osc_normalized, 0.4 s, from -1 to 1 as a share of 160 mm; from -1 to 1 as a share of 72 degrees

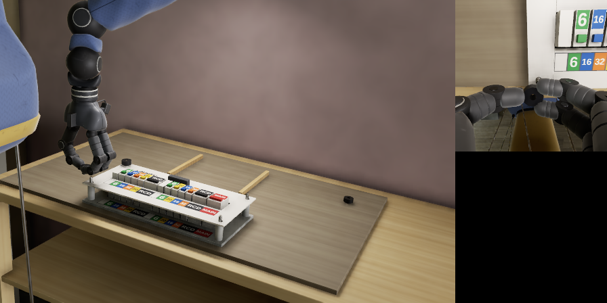R 468 -43 98, 1 1 -100, -16 -99 -1, 12, tips 0 -19 158, 15 16 159, -15 15 159. Base. Camera -533 -772 598, 89 32 -33, 37 -93 8

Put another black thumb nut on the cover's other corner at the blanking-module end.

[-0.023, -0.039, -0.054, -0.001, 0.001, 0.042, 1.00, 0.000, -0.019, 0.011, 0.000, 0.017, 0.012, 0.000, 0.022, 0.012, 0.000, 0.000, 0.000]
